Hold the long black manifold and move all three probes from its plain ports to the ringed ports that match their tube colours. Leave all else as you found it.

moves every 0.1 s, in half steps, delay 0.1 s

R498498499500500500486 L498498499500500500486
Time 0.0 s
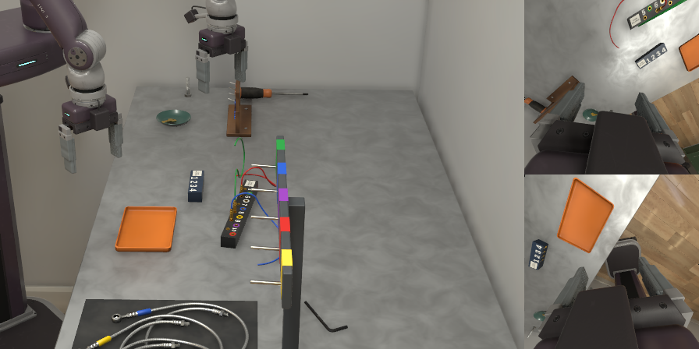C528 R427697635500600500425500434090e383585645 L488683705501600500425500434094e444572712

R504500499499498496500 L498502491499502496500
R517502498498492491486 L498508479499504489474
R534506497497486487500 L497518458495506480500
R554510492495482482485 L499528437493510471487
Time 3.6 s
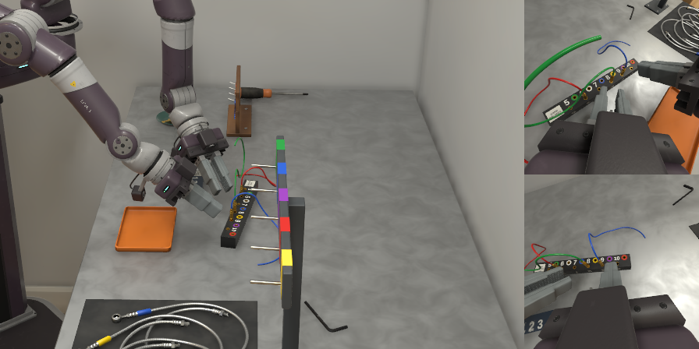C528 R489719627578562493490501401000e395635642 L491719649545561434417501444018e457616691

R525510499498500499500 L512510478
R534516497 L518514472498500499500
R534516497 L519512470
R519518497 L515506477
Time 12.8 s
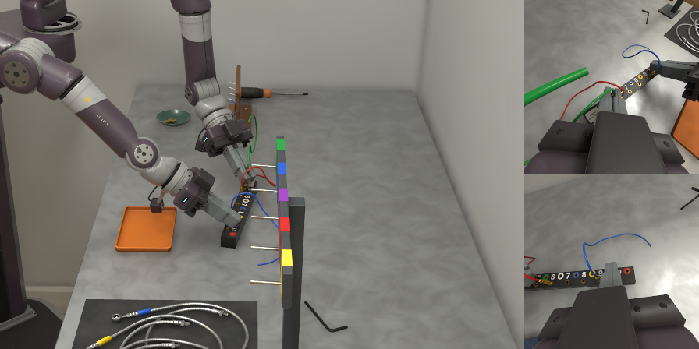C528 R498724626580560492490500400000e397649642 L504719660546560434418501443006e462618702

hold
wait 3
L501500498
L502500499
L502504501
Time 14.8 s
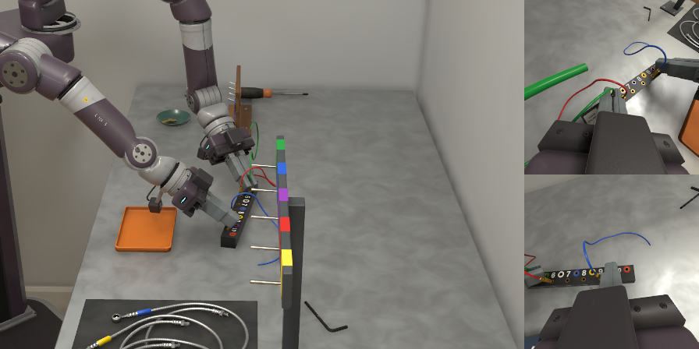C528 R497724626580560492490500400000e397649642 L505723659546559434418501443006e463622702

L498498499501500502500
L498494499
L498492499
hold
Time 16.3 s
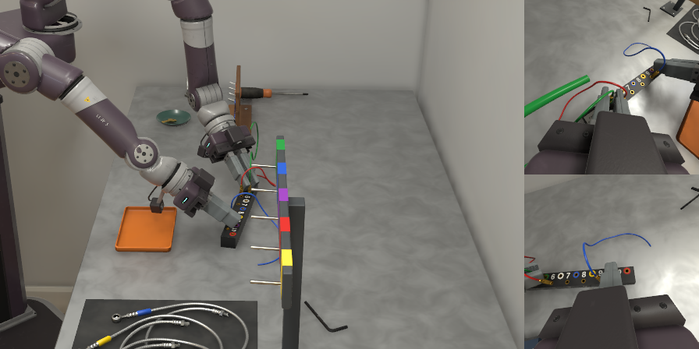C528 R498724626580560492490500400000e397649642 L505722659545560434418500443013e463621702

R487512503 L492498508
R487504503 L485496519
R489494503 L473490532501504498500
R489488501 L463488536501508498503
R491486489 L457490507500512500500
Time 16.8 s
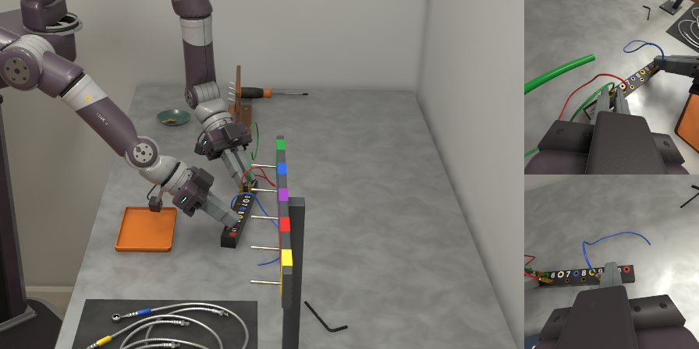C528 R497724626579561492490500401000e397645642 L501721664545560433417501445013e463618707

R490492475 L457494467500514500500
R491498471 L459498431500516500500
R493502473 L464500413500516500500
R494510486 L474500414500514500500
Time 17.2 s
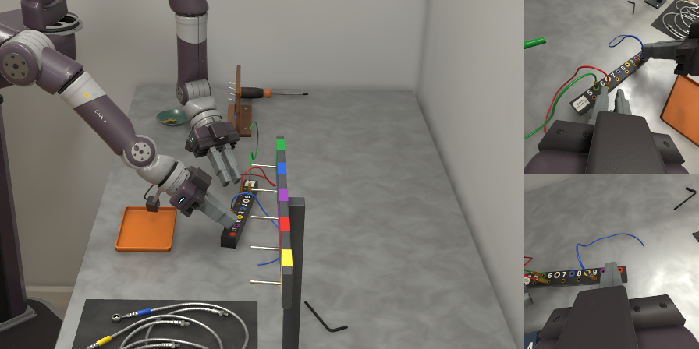C528 R496723621578562492490500401000e397644639 L492721653537560429411501455016e460618699

R495518496 L485502425500510500503
R497516503 L500502440
R493520502499500502500 L512504449
R491522502 L518506455
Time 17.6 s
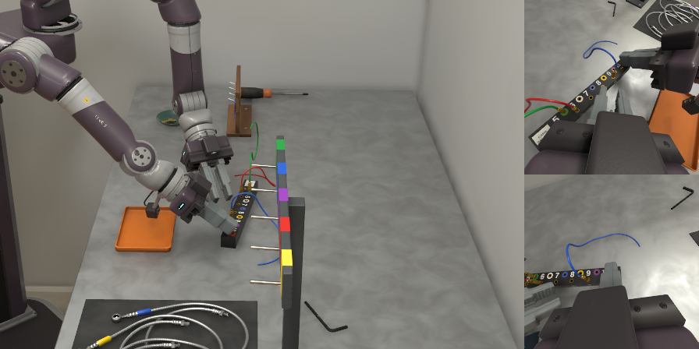C528 R497724620579560492490500400000e397648639 L492721640533560427409501459019e458620689

L519508460
R487522503 L515504467
L511502476
hold
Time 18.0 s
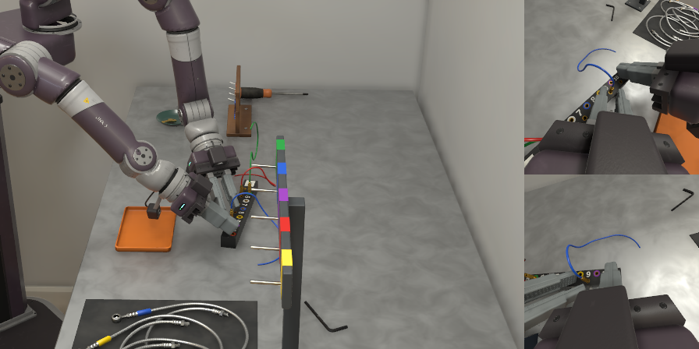C528 R497724620580560492490500400000e396649638 L495722633533560427409500459019e457622685

hold
L500498500
hold
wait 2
L501498496500502500500
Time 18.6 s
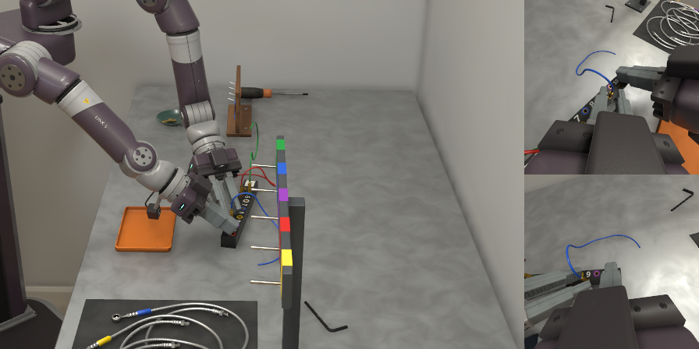C528 R497724620580560492490500400000e396649638 L495723632533560427409501459019e457623685

L504500493
L505500491
hold
hold
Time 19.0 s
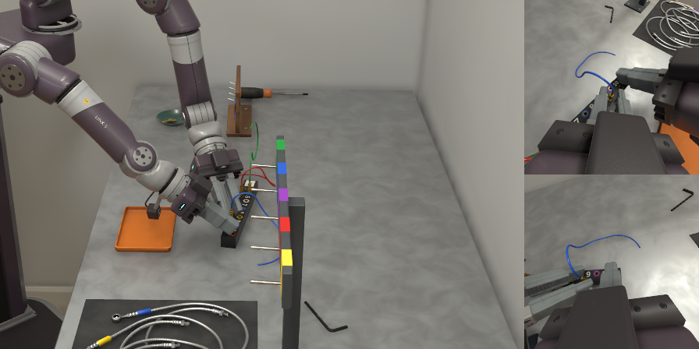C528 R497724620580560492490500400000e396649638 L496723631533560427409501459019e457623685

L498500499500500500481
hold
hold
hold
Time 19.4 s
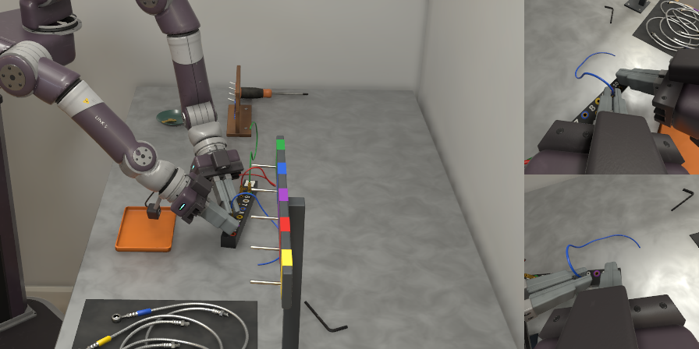C528 R497724620580560492490500400000e396649638 L496723631533560427409501459005e457623685

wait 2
L500494500
L500490500
L498484499
L498478499
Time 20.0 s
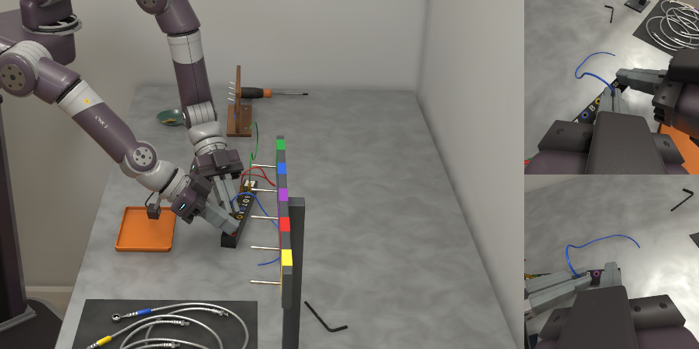C528 R497724620580560492490500400000e396649638 L496722631533560427409501459005e457622684

L498478499
L500484500
hold
hold
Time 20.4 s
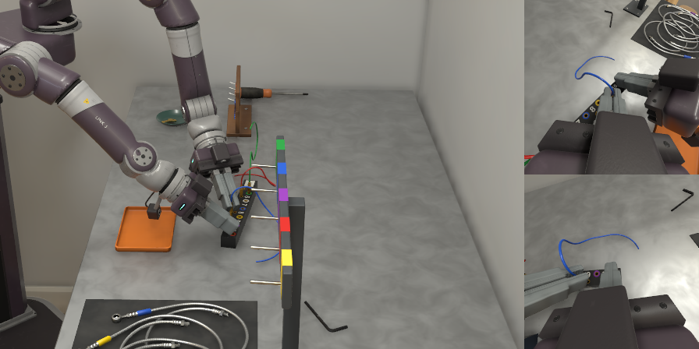C528 R497724620580560492490500400000e396649639 L496719631533560427409501459005e457619685

hold
L495496509500494500500
L492494521500486500500
L499494533500476500500
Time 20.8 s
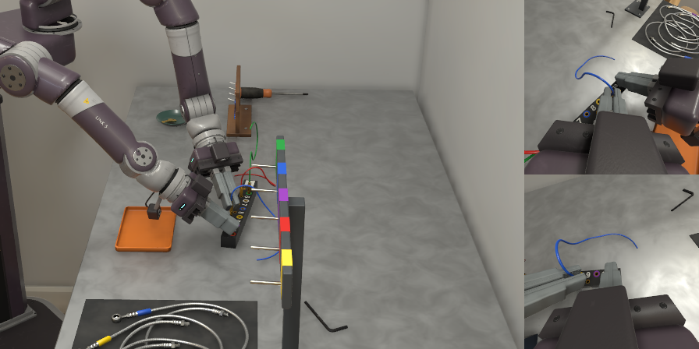C528 R497724620580560492490500400000e396649638 L495718633536560428411500455005e456618685

L510494540500468500500
L522496541500464500500
L531498538501464498500
L526502526501474498500
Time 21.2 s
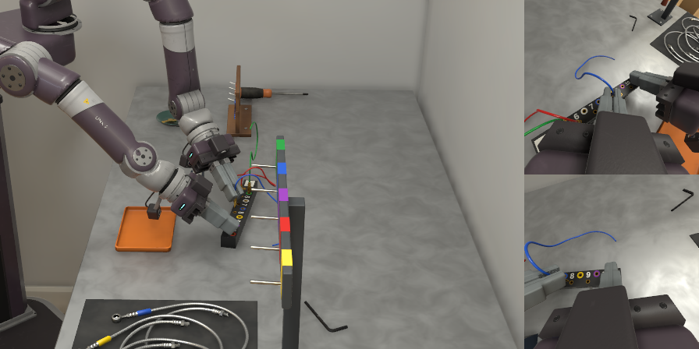C528 R497724620580560492490500400000e396649638 L500717641552559438423500436005e455616685

L517504515500484500500
L507506506502492501500
hold
hold
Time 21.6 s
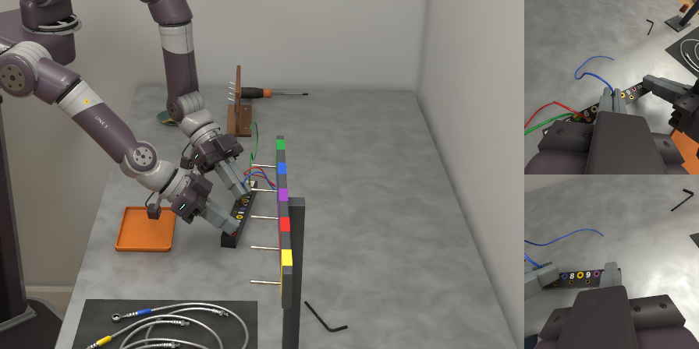C528 R497724620580560492490500400000e396649638 L502718643556560443428500430005e454617685

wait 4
L499500498
L499502498
L499504498
L498508499
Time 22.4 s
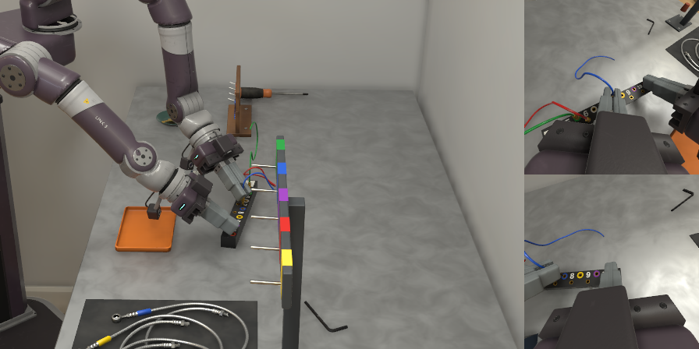C528 R497724620580560492490500400000e396649638 L502719643556560443428500430005e454618685

L498510499500498500500
L498510501
L498512499
L498518499
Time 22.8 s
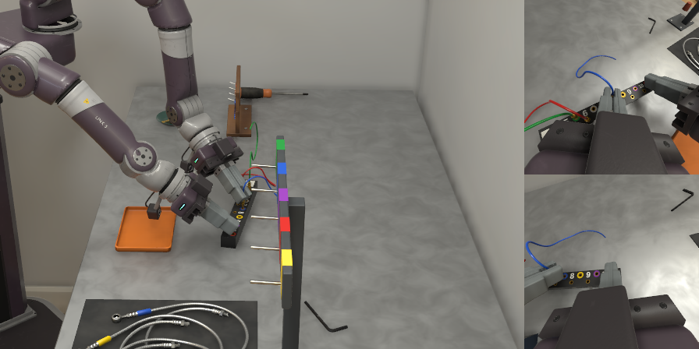C528 R497724620580560492490500400000e396649638 L502721643557559443429501430005e454620684

L498520499501500502500
L496524501
L496526501
L496528501
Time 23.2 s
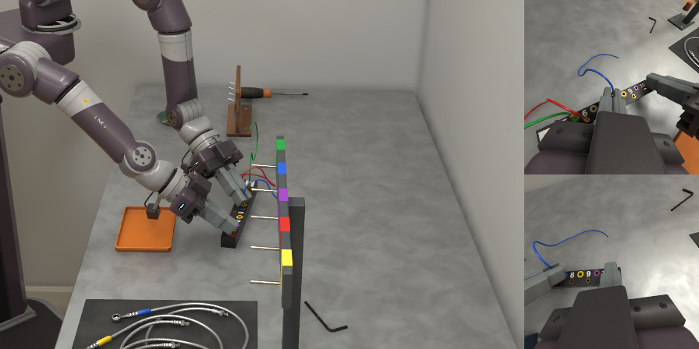C528 R496724620580560492490500400000e396649638 L502722643557559443429501430006e455622684

hold
hold
L498514499
L498506499
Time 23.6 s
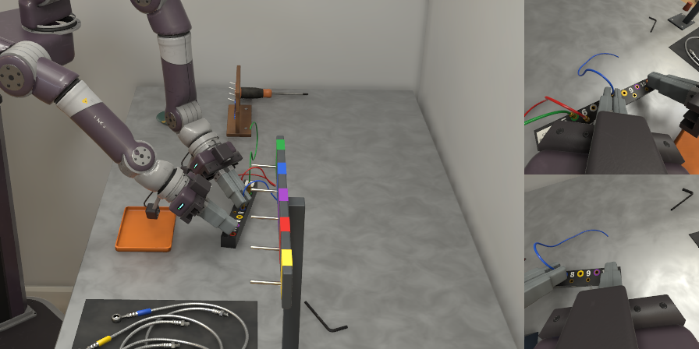C528 R496724620580560492490500400000e396649638 L502723643558558443429501430005e455623684

L498500499
L498494499501500502500
L498492499500500500500
hold
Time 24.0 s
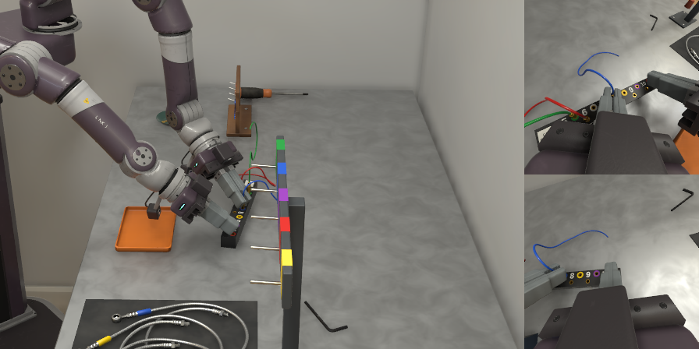C528 R497724620580560492490500400000e397649638 L502723643557560443429500429005e454621684

hold
hold
hold
hold
L498496499498500499510
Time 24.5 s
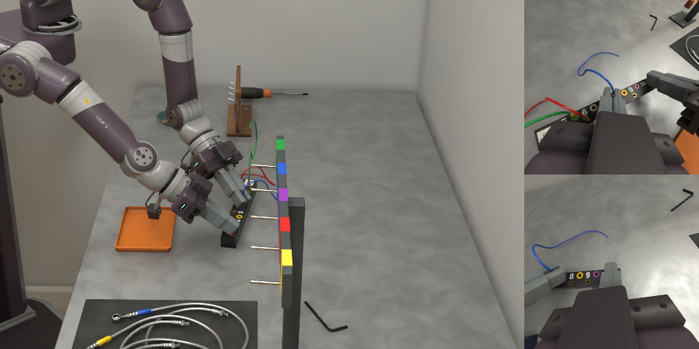C528 R497724620580560492490500400000e396649638 L502723643557560443429500430005e454621684

L498496499498500499507
hold
hold
hold
hold
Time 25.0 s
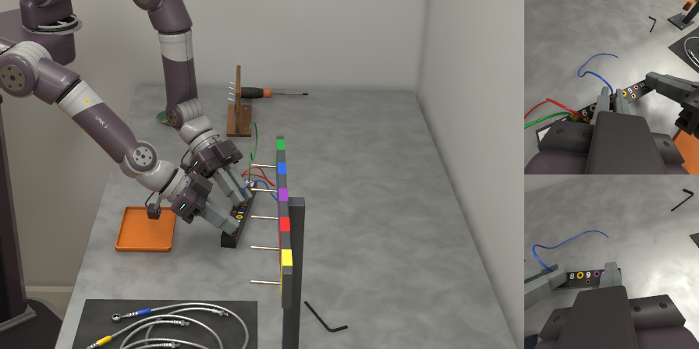C528 R497724620580560492490500400000e396649639 L502722643557559443429500430012e454621684

hold
L492498508
L481496518
L467492530502500501500e504484507
L459492543504500501503
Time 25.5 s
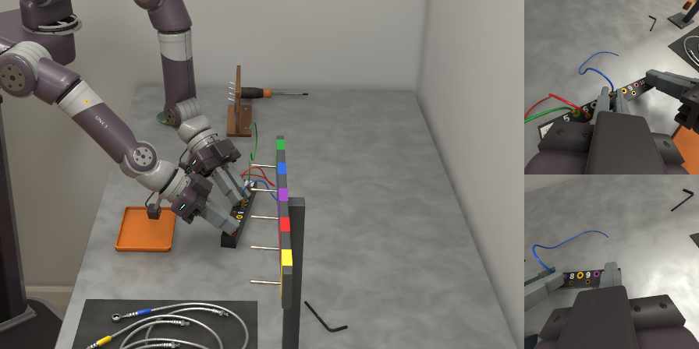C528 R497724620580560492490500400000e396649638 L499722645557560443429500430012e455619685

L467494553505500504500
R484518504 L483498562508500508486
R486506505 L514500570509500511500
R484496504 L537504577509500511500
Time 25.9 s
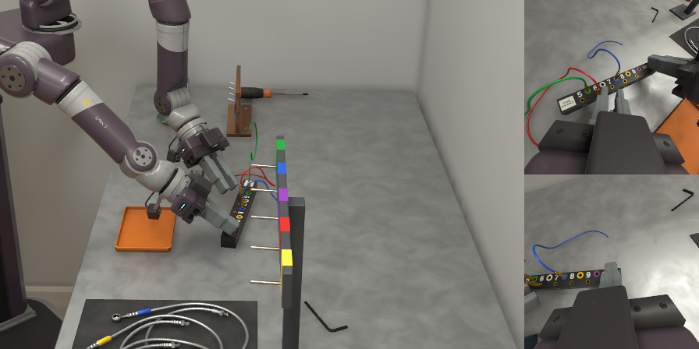C528 R497724620579560492490500400000e397648639 L495721659554565447429500429000e457615693

R479488507 L544504568508500508500
R478484513499498502511 L539504546507500506500
R480486536500490500500 L526502520
R483492564500482500518 L512504503
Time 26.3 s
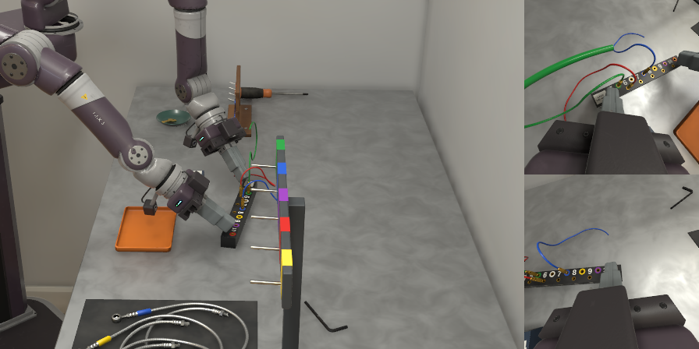C528 R494722622578562493491500400011e397641639 L504722669551570449429500430000e462614702

R490494589501476498500 L501512496502500501500
R499496601501472498500 L499520498
R503498609501468498500 L498520499
R504500605502470499500 L496522501
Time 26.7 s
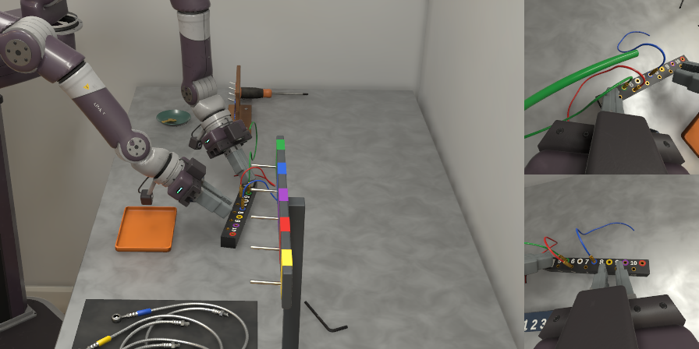C528 R494721640579561507509500400018e399638646 L505724668551570449429501430000e462616702

R508504585502476501500
R516504562500482500500
R521504537500490500500
R520502516
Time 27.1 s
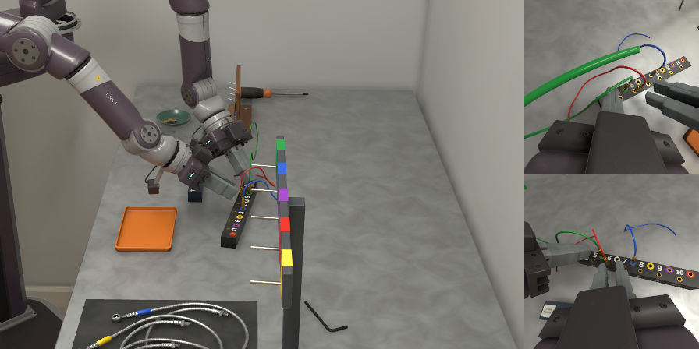C528 R497722657577561519525500403018e400643650 L505724668552569449429501430000e462617702

R514500504
R508500500
hold
hold
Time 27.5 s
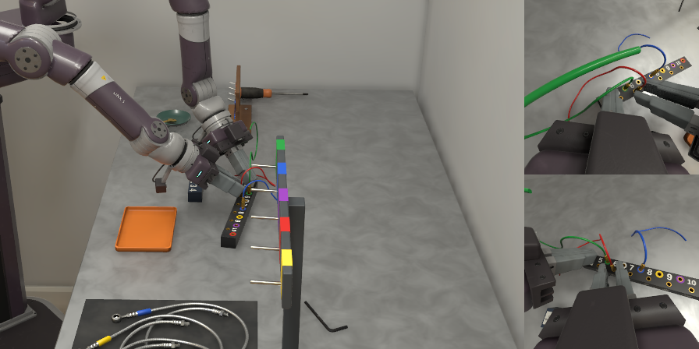C528 R499722657577561520525500403018e399646651 L505724668552569449429501430000e462617702

hold
hold
hold
R504502501
R508502500
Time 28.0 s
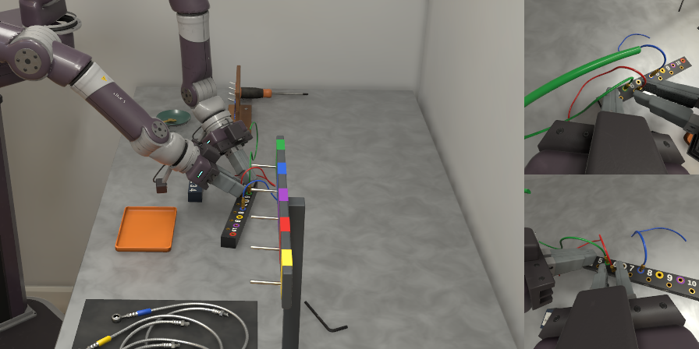C528 R499722658577560520525500403018e399646651 L505724668552569449429501430000e462617702

R508502500
R506502500
R504500499
hold
